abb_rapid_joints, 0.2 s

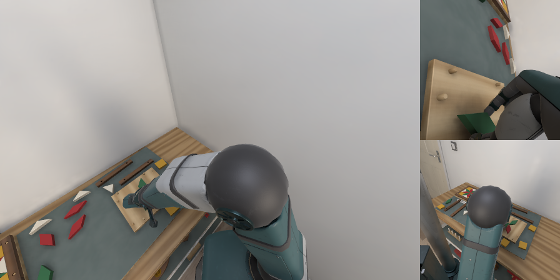R joints -70 19 124 -6 -35, 246 487 57, 38 5 -92, -12 99 0, 19, tips 15 20 124, 15 66 126, 7 44 68. Torso joints 546. Base. Camera 21 178 680, 71 4 -71, 6 -100 0
MoveAbsJ [-69.9,19.4,123.8,-5.7,-34.6], vmax, fine, tool0;
g_MoveTo 19.3;
Set_thumb [15.4,20.5,124.3];
Set_index [15.2,66.1,125.8];
Set_middle [6.6,43.5,68.3];
Set_torso [545.5];
Set_base [0.0,0.0,0.0];

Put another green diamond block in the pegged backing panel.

MoveAbsJ [-69.9,21.0,123.9,-7.4,-34.5], vmax, fine, tool0;
g_MoveTo 4.4;
Set_thumb [15.2,26.1,123.7];
Set_index [15.8,60.6,124.6];
Set_middle [6.5,43.5,68.9];
Set_base [0.2,0.0,0.0];
